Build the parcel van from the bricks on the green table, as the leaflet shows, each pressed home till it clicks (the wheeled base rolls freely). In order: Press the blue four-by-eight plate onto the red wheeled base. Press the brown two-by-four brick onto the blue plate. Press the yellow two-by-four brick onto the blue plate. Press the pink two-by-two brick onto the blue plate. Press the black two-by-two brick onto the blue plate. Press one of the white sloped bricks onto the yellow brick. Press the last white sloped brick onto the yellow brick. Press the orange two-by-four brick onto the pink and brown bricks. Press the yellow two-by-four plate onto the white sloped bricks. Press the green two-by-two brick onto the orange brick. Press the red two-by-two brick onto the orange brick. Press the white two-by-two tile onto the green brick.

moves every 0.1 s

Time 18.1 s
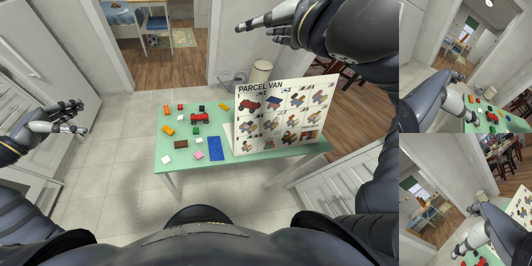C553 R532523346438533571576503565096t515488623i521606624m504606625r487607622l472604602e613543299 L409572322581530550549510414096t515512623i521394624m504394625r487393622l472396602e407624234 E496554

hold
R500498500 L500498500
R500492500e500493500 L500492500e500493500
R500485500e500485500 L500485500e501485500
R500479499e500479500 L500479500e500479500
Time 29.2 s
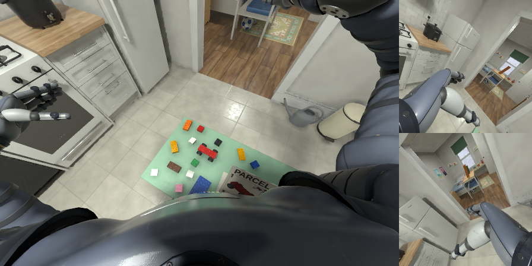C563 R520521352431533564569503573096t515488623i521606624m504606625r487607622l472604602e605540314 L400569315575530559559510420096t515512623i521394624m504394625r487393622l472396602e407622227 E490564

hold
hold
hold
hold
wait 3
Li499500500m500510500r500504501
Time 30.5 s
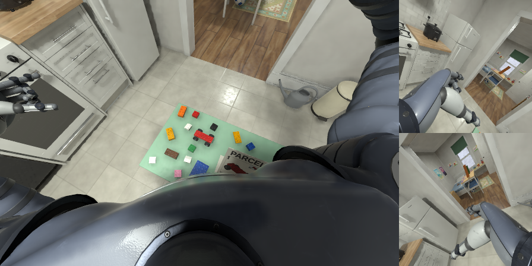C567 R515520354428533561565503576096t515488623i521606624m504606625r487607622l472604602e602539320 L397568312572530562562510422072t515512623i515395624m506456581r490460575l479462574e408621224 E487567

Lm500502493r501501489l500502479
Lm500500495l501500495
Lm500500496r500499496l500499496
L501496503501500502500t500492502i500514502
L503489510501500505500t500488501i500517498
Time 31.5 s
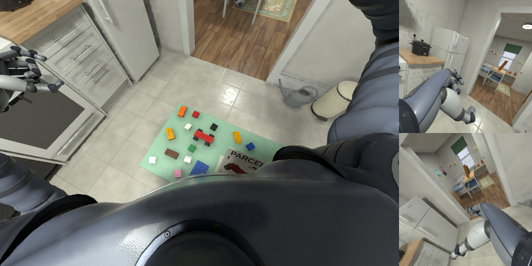C567 R515520354428534561565503576096t515488623i521606624m504606625r487607622l472604602e602539320 L405563325565546560550534420038t516490616i515418614m506456574r490460566l478460559e399617233 E487567

L520499521504507517500t500501501i500501498m500500499r500500499l500501500
L521501518504508517500t500500495m500501500
L521503516504509517500t500493495i501505499m500500499l501500500
L522504514504509516500t499500495i500498499m500500501r500500501l501500500
L522505512503510516500t499502498e494494512
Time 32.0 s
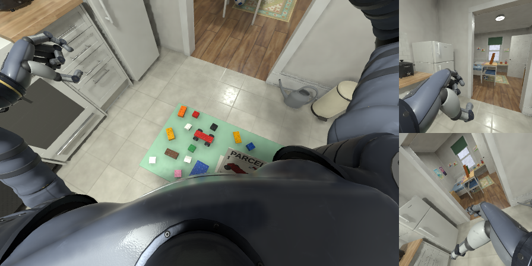C567 R515520354428534561565503576096t515488623i521606624m504606625r487607622l472604602e602539320 L416565334557561554523551417031t515485614i516421613m506457574r490460566l479461559e394613240 E487567

L522506510503511515500t499504498i499496500m500500501e494494512
L523507509503512515500e494494510
L524508507502512515500
L524509504502512514500
L523511503502513513500
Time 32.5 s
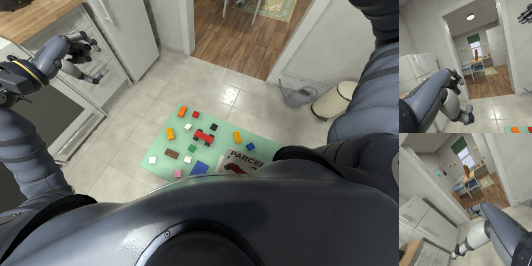C567 R515520354428533561565503576096t515488623i521606624m504606625r487607622l472604602e602539320 L428570337550574545489557419035t515488612i515419613m506457575r490460566l479461559e391609246 E487567

L523512502502514513500
L524512500502514513500
L524514498502514513500
L524515496501515512500
L525515494501515511500
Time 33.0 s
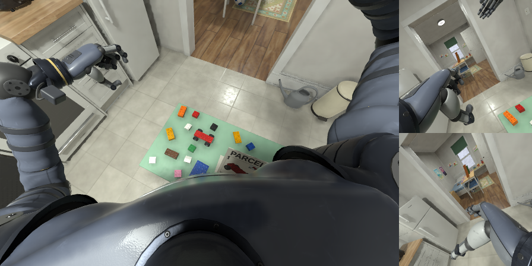C567 R515520354428534561565503576096t515488623i521606624m504606625r487607622l472604602e602539320 L441578336541584535454553428035t515488612i515419613m506457575r490460566l479461559e388606250 E487567

L525516493501515511500e502499510
L525518491501516511500
L525519490500516511500
L524519488500516510500
L524520486500516510500
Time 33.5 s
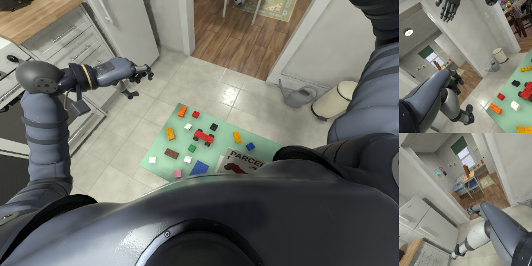C567 R515520354428533561565503576096t515488623i521606624m504606625r487607622l472604602e602539320 L454588330532591525426541447035t515488612i515419613m506457575r490460566l479461559e389605255 E487567

L524522484500517510500
L525523482500517509500
L525524480499517508500
L525525478499517509500
L524526476499517508500
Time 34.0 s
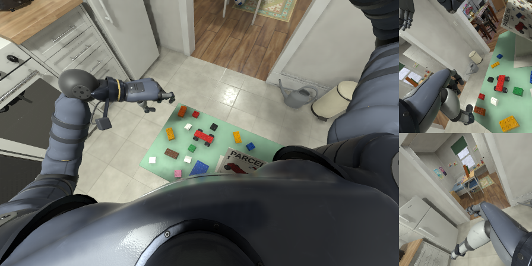C567 R515520354428534561565503576096t515488623i521606624m504606625r487607622l472604602e602539320 L467601319522596516407526474035t515488612i515419613m506457575r490460566l479461559e391606258 E487567

L524528474499518508500
L524529472499518508500e512508501
L524530470498518507500
L524532467498518507500
L524534465498517507500
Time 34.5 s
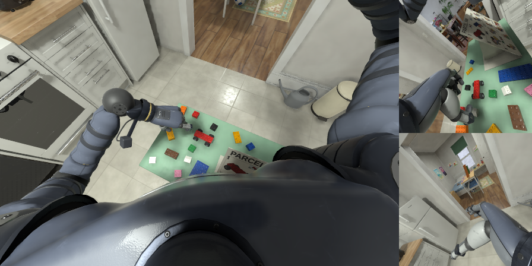C567 R515520354428534561565503576096t515488623i521606624m504606625r487607622l472604602e602539320 L480619302513599508401512506035t515488612i515419613m506457575r490460566l479461559e397610258 E487567

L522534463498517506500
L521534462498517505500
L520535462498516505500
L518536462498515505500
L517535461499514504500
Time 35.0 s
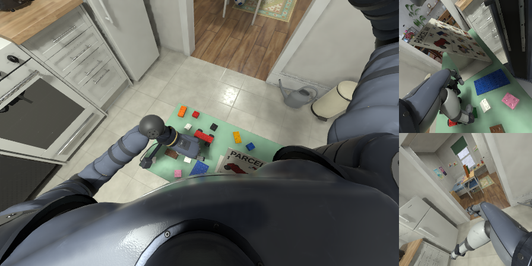C567 R515520354428534561565503576096t515488623i521606624m504606625r487607622l472604602e602539320 L490638281504600502406503535035t515488612i515419613m506457575r490460566l479461559e403615254 E487567

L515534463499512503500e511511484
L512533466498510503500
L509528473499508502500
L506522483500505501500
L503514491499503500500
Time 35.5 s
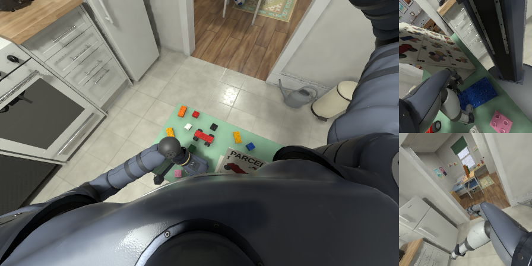C567 R515520354428533561565503576096t515488623i521606624m504606625r487607622l472604602e602539320 L495653267500600500413500549035t515488612i515419613m506457575r490460566l479461559e407619247 E487567

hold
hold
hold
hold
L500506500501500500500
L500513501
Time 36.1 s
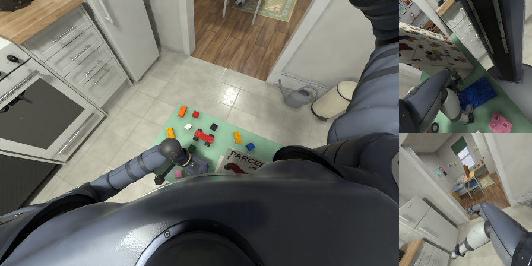C567 R515520354428533561565503576096t515488623i521606624m504606625r487607622l472604602e602539320 L495655267500600500413500550035t515488612i515419613m506457575r490460566l479461559e407619246 E487567

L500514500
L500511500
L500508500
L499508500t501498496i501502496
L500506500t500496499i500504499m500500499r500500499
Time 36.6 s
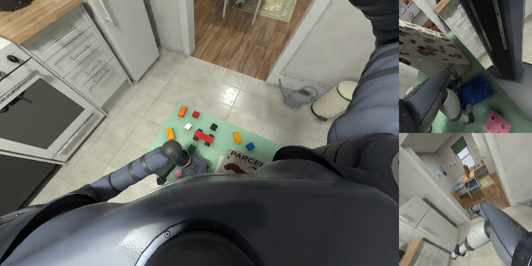C567 R515520354428533561565503576096t515488623i521606624m504606625r487607622l472604602e602539320 L495661267500600500413500550033t515486610i516420611m506457575r490460566l479461559e407620245 E487567

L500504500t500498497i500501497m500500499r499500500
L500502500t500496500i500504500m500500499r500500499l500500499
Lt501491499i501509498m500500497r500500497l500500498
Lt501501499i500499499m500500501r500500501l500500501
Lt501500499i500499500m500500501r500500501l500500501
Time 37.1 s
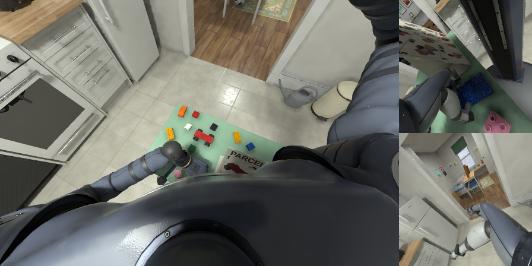C567 R515520354428533561565503576096t515488623i521606624m504606625r487607622l472604602e602539320 L495661267500600500413500550029t515484609i516422609m506457573r490460565l479461559e407620245 E487567

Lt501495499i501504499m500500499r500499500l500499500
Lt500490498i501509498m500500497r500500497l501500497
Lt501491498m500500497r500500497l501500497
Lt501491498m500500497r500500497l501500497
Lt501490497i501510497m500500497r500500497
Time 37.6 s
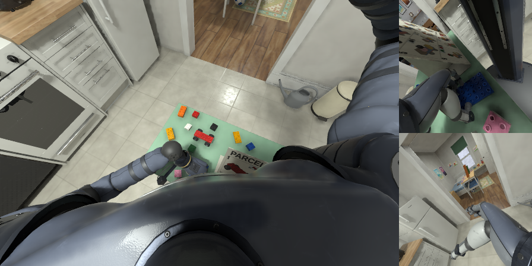C567 R515520354428533561565503576096t515488623i521606624m504606625r487607622l472604602e602539320 L495661267500600500413500550029t515484609i516422609m506456570r490460562l479461556e407620245 E487567

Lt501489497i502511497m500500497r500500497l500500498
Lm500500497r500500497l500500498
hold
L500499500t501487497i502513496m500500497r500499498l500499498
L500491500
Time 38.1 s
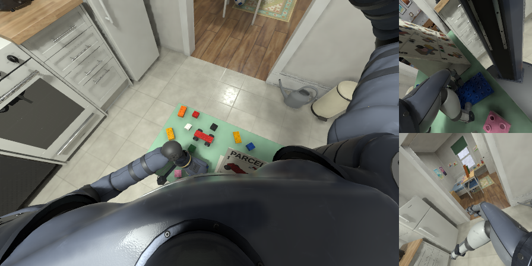C567 R515520354428533561565503576096t515488623i521606624m504606625r487607622l472604602e602539320 L495661267500600500413500550029t516483609i516422609m506456565r491459558l479460553e407620245 E487567

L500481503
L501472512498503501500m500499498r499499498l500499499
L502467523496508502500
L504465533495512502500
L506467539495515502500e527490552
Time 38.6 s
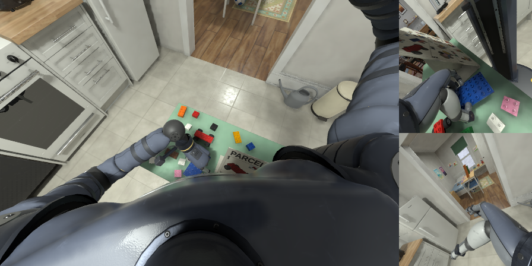C567 R515520354428534561565503576096t515488623i521606624m504606625r487607622l472604602e602539320 L496645278498600495420501561029t516483609i516422609m506455563r490458557l478459552e412618259 E487567

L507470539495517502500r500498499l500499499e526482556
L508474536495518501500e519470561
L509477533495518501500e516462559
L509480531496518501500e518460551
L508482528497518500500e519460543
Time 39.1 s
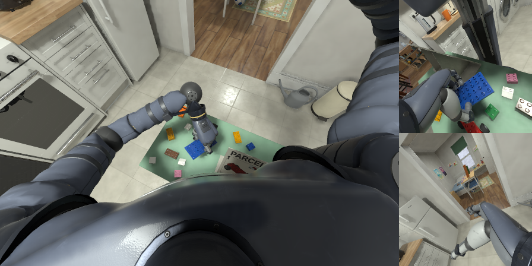C567 R515520354428534561565503576096t515488623i521606624m504606625r487607622l472604602e602539320 L501632296493599489445505584029t516483609i516422609m506455563r490457556l478458551e424602289 E487567

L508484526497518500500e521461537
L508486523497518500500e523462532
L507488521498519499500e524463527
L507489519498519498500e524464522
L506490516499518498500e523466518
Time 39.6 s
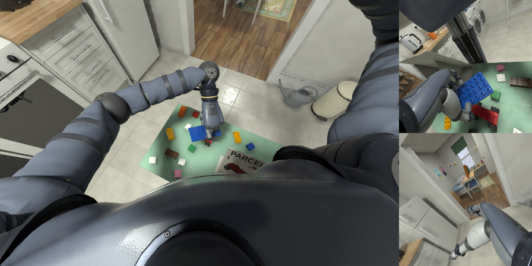C567 R515520354428533561565503576096t515488623i521606624m504606625r487607622l472604602e602539320 L505625308490599487478510597029t516483609i516422609m506455563r490457556l478458551e436581306 E487567

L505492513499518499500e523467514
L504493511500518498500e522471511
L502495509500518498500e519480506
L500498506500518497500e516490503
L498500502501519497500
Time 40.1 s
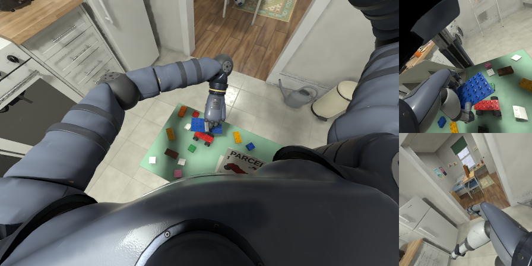C567 R515520354428534561565503576096t515488623i521606624m504606625r487607622l472604602e602539320 L506623312490599490509511599029t516483609i516422609m506455563r490457556l478458551e447569310 E487567

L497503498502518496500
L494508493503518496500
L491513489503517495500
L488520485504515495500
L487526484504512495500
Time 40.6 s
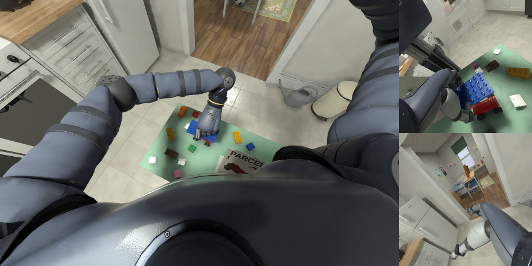C567 R515520354428533561565503576096t515488623i521606624m504606625r487607622l472604602e602539320 L502630308497600499543503590029t516483609i516422609m506455563r490457556l478458551e445570310 E487567

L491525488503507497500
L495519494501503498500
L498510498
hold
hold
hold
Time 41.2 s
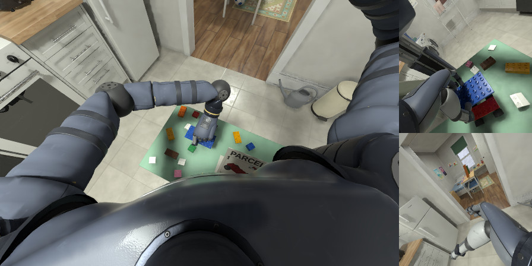C567 R515520354428533561565503576096t515488623i521606624m504606625r487607622l472604602e602539320 L500637305500600500547500588029t516483609i516422609m506455563r490457556l478458551e441575309 E487567

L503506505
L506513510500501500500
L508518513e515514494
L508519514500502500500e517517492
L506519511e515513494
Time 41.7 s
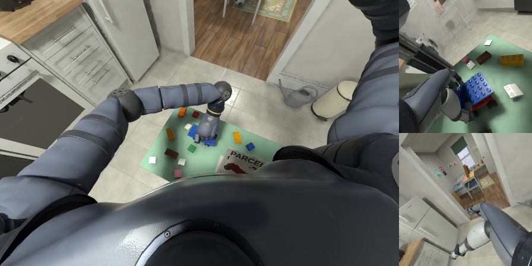C567 R515520354428534561565503576096t515488623i521606624m504606625r487607622l472604602e602539320 L503644310500600499548501588029t516483609i516422609m506455563r490457556l478458551e447580306 E487567

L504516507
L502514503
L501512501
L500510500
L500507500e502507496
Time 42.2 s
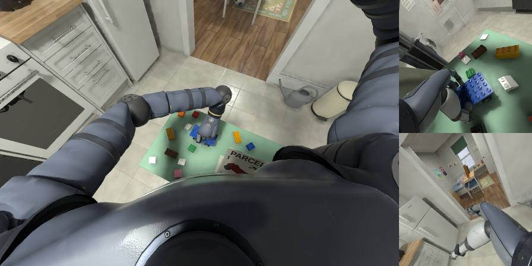C567 R515520354428533561565503576096t515488623i521606624m504606625r487607622l472604602e602539320 L504651313500600500549500587029t516483609i516422609m506455563r490457556l478458551e451583305 E487567

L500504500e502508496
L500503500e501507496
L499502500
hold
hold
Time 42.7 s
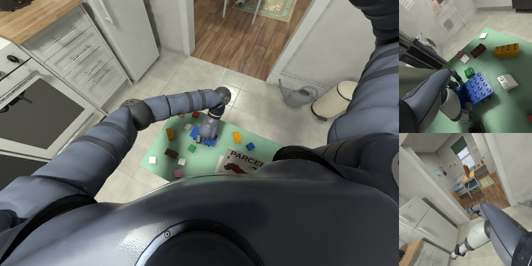C567 R515520354428533561565503576096t515488623i521606624m504606625r487607622l472604602e602539320 L504653313500600500549500587029t516483609i516423609m506455563r490457556l478458551e451586303 E487567

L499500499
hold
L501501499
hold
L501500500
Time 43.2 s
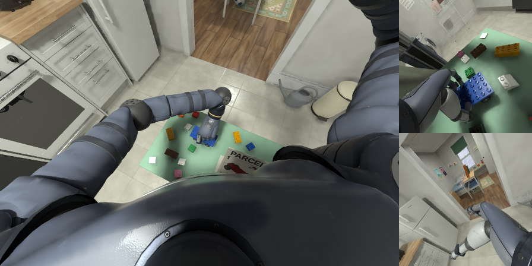C567 R515520354428533561565503576096t515488623i521606624m504606625r487607622l472604602e602539320 L505653312500600500549500587029t516483609i516423609m506455563r490457556l478458551e451586303 E487567

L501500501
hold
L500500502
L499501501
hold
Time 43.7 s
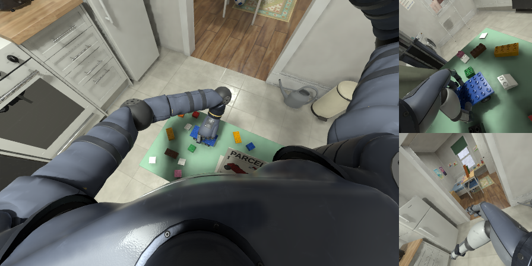C567 R515520354428533561565503576096t515488623i521606624m504606625r487607622l472604602e602539320 L505653313500600500549500587029t516483609i516423609m506455563r490457556l478458551e452585303 E487567

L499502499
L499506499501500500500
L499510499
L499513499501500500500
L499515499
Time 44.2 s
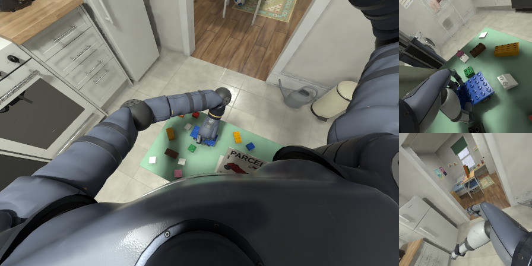C567 R515520354428533561565502576096t515488623i521606624m504606625r487607622l472604602e602539320 L505654313500600502549499587030t516484607i516423608m506455563r490457556l478458551e452586303 E487567

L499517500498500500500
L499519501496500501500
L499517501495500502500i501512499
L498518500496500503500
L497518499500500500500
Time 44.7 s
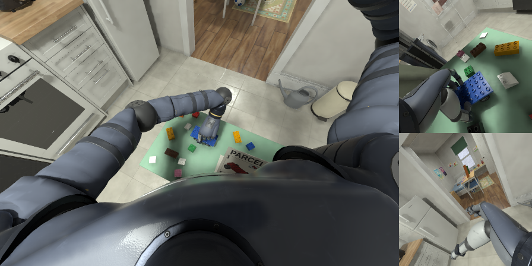C567 R515520354428533561565502576096t515488623i521606624m504606625r487607622l472604602e602540321 L505654314498600498549503587029t515482606i516421608m506455563r490457556l478458551e455586303 E487567

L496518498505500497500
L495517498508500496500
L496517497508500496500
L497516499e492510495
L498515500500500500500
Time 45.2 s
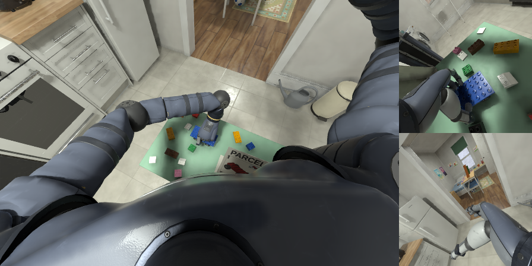C567 R515520354428533561565502576096t515488623i521606624m504606625r487607622l472604602e602539320 L505655313504600508549491587030t516485608i517424604m506455563r490457556l478458551e448587303 E487567

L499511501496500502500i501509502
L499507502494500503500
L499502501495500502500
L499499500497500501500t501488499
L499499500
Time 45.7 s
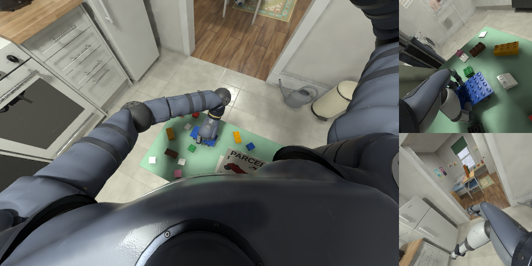C567 R515520354428533561565503576096t515488623i521606624m504606625r487607622l472604602e602539320 L505654313500600501549499587029t515484608i516423608m506455563r490457556l478458551e451587302 E487567

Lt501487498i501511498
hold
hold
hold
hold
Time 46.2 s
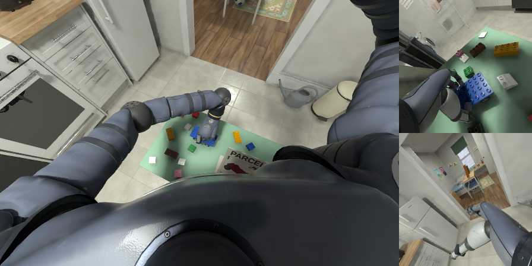C567 R515520354428533561565503576096t515488623i521606624m504606625r487607622l472604602e602539320 L504654313500600501549499587029t515483608i516423609m506455563r490457556l478458551e451587302 E487567

hold
Lt502488498i502510498r500500501l500501501
Lt501495503i500504503m500501504r500502504l500500502
Lt501502506i500495508m500502508r500503508l501503505
Lt500507507m500502508r500502505l501502507
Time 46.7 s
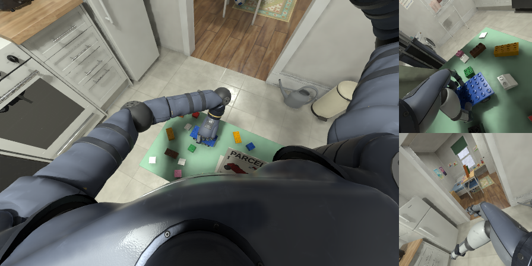C567 R515520354428533561565503576096t515488623i521606624m504606625r487607622l472604602e602539320 L504653313500600501549499587028t515483611i516424612m506457567r490459560l478459553e451587302 E487567

Lt499509505i499490507m500500506
Lt498510504i498488506m500499504r500500502l500500504
Lt498510503i499486505m500499503
L499508500500500500500t501506502i499487504r500500502
L500504500t501500500r500500502
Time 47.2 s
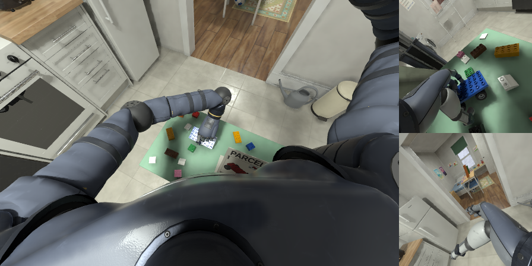C567 R515520354428534561565503576096t515488623i521606624m504606625r487607622l472604602e602539320 L504653313500600500549501587047t514494617i514407619m506457574r490460564l478461560e452587302 E487567

L501492501i500502501
L500486501i501506500
L500484500i501506499
L500488500i501506498
L500494500
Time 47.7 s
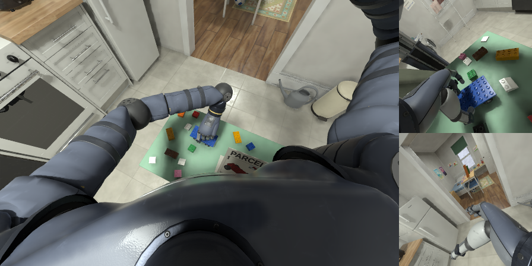C567 R515520354428533561565503576096t515488623i521606624m504606625r487607622l472604602e602539320 L504647313500600500549500587042t515492617i515413619m506457574r490460566l478461560e450585304 E487567

Li500502499
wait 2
Li500499501
Lt501504503i501495504m499499509
Lt501510506i504487507m499488532
Lt498516506i506485505m499459547
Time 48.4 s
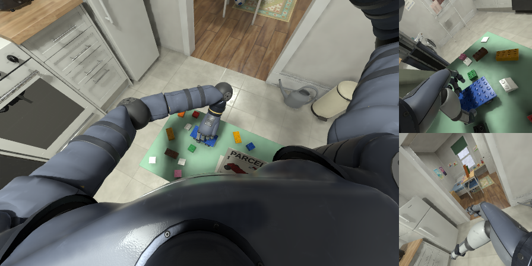C567 R515520354428533561565503576096t515488623i521606624m504606625r487607622l472604602e602539320 L504647313500600500549500587056t515499622i518404624m505452597r490460566l478461560e450585304 E487567

Lt499514503i506488502m501446538
Lt501509501i505495501m501451518
Lt501504500i503497500m501473503
Lt501502500m500489500
hold
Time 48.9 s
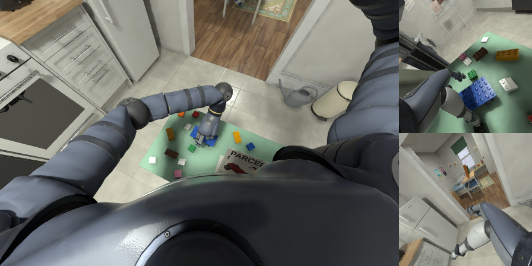C567 R515520354428533561565503576096t515488623i521606624m504606625r487607622l472604602e602539320 L504647313500600500549500587096t515512623i524395625m506394626r490460566l478461560e450585304 E487567

Rm500499500
Ri498500500m500488501r500494501l500499500
Ri496500500m500457488r500467498l502482507
Ri495500500m502442464r502439474l505451500
Rm502457455r502445453l507438474
Ri498500500m502481466r504470452l505457455
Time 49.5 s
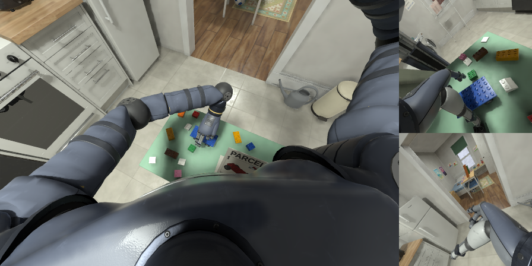C567 R515520354428533561565503576073t515488623i516605624m505548593r489546597l475554601e602539320 L504647313500600500549500587096t515512623i524395624m506394626r490460566l478461560e450585304 E487567

Rr502495472l503486462
Rm500498493r500499491l501500480
Rm500500495r500500495
R499499498500499498500t500507501i500493501m500500497l501500496 L498495499t500491502i500508501m500507500
R498497494500497495500t500512501i500489501 L494486497499500499500t500486502i500512501m500511500e489494504
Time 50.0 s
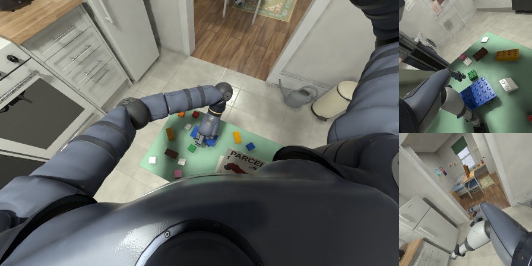C567 R514520354428534561565502576069t515489623i515603624m506544575r490540567l479539560e602539320 L504646312500600500549500587096t515511623i524397625m506396626r490460566l478461560e449585304 E487567

R496496489501495491500t500508501i500492501 L485483493498499496500t500486501i500513500m500511499e473488507
R495496485502493488500t500506500i500494500 L470488485497498493500i500511500m500511500e451492503
R494497485502492485500t500504501i500494501 L457494479495498490500i500511500m500512500e437493498
R494498486502491484500t500515501i500484501m500500498r500500498l500500498 L451499477494498488500i500512500m500512500e432496490
R496501487502490484500t500501500i499500500m501500500r500500499l500499500 L449503476493497488500t499498498i500505500m500511500e433501481
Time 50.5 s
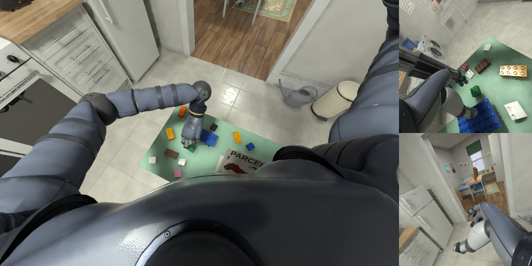C567 R512519347431549552553486584047t515503625i516588626m506544574r490540566l479539559e602534319 L488641304514599494546498589064t516496625i524418626m506415625r490460566l478461560e424580304 E487567

R498504488502489484500t500498499l500500501 L450505475493497488500t499492499i500505500m501505500
R499506489502488485500i500508499m500500501r500500501 L454507476494498489500t500489500m501504500
R499507490501488485500 L459512480494498491500t500499500m500502500
R499509492501487485500 L469516485495499493500t501493500i500506499m500506499r500500499l501500499
R499511493501487486500 L483518492t500500499i500501500m500501500r500500501l501500500
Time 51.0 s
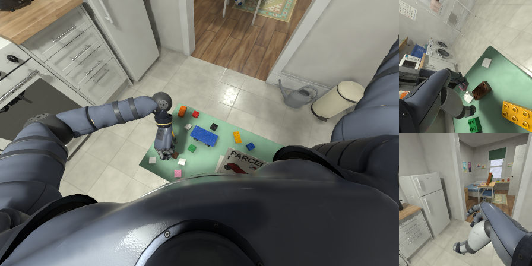C567 R511523341437567539527471592051t515501624i515592625m506544574r490540566l479539560e605534316 L466646293533593485543499590049t515488625i524424625m506423625r490460566l478461560e396583289 E487567

R500515494501487487500 L494515497499500499500t500490499i500504499m500504499r500500499l500500499
R502517494501486487500 Lt500498500i500497500m500498500r500500501l500501500
R501518494501485488500
R500519494501485489500
R500522495501484489500 Lt500501500
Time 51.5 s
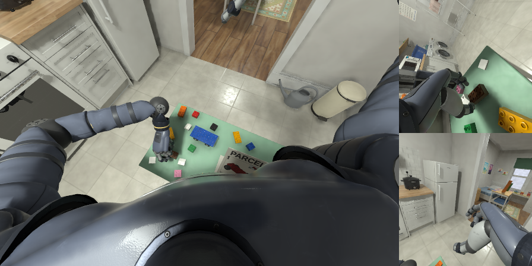C567 R512532337447581525495467594051t515501624i515592625m506544574r490540566l479539560e611538312 L464649292534593484542500591045t515483624i524423625m506423625r490460566l479461559e395585287 E487567

R501524496500484489500
R502526496500484490500 L500500500
R502528496500483491500e514511484
R502531495499482491500e514509483
R502533495499483492500
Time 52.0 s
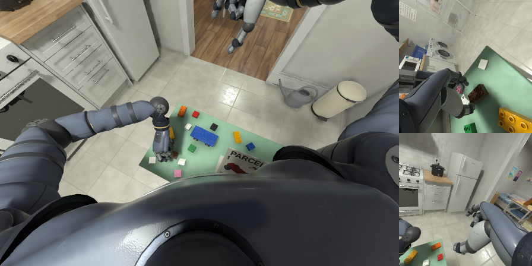C567 R513548334457590509460472587051t515501624i515592625m506544574r490540566l479539560e618544304 L464649292534593484543500590046t515484624i524423625m506423625r490460566l479461559e395585287 E487567

R501535496499483493500
R501539496499482494500
R502541496499481495500
R502544495498481495500
R502546495498481496500
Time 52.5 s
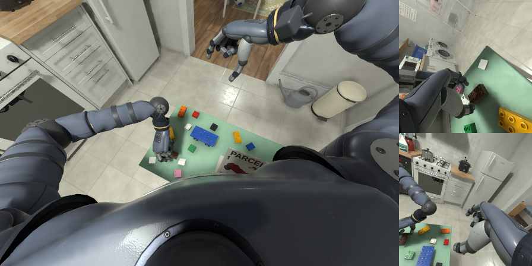C567 R514569331467594494430480568051t515501624i515592625m506544574r490540566l479539560e622551297 L464650292534593484543500591046t515484624i524423625m506423625r490460566l479461559e395585287 E487567

R501549494498481497500
R501552494499482498500
R501554493499482498500
R501554492498482499500
R500554492498483500500
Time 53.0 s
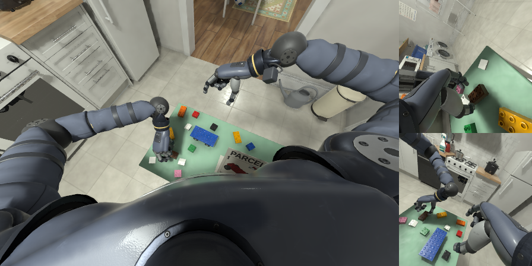C567 R515598327475595480410485541051t515501624i515592625m506544574r490540566l479539560e622559296 L464650292534593484543500591046t515484624i524423625m506423625r490460566l479461559e395585287 E487567

R500555492499484501500e493518504
R500555491499484501500e491519506
R499555491499485501500
R499555491499487502500
R499553491500489502500
